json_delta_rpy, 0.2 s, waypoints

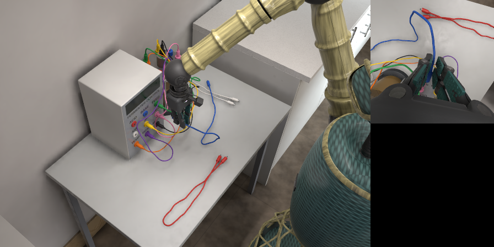R 641 -80 202, -6 -2 -100, 39 92 -4, 12. Base. Camera 357 805 1283, 19 -62 -76, -95 -31 2

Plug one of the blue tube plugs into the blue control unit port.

{"arm": {"position": {"x": 42.3, "y": 22.2, "z": -3.2}, "rotation": {"roll": 1.1, "pitch": -3.8, "yaw": 3.5}, "grip": 0.00}}
